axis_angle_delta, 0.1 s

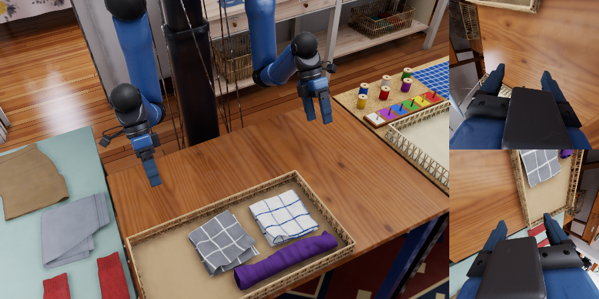R 452 -308 161, 49 0 -87, 87 1 49, 79. L 449 222 160, 50 0 -87, -87 0 -50, 79. Base. Camera 1134 -334 872, -68 24 -70, 39 92 -7

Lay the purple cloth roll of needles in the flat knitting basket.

done
